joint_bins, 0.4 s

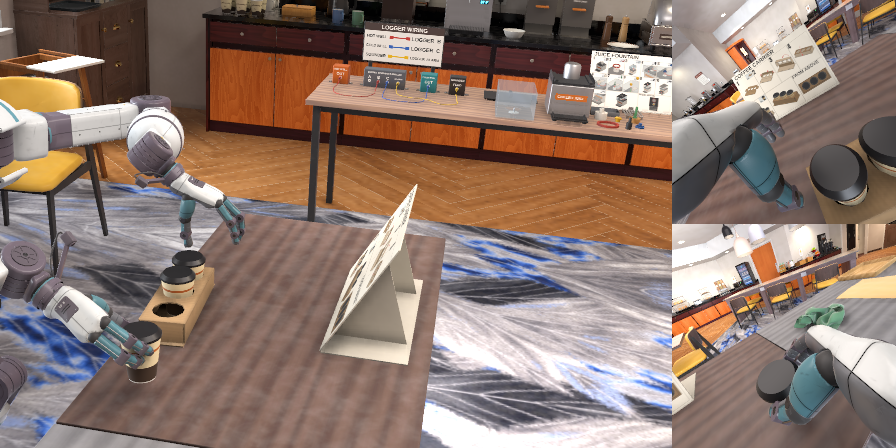R joints 129 69 -101 132 25 -65 147, 747 -237 120, 57 51 -64, 67 -74 0, 63, tips 21 15 153, 30 100 154, 5 97 154. L joints 123 67 -83 134 45 -83 79, 685 252 124, 18 4 -98, -97 -18 -19, 100, tips 22 2 153, 30 -118 154, 5 -119 155. Torso joints 274. Base. Camera 1419 -1410 921, -23 90 -38, 96 27 6

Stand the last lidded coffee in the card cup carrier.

149 115 131 134 159 142 106 105 128 128 128 128 128 128 128 128 128 129 128 128 128 129 127 128 214 128 128 128 128 128 128 128 128 128 127 128 128 128
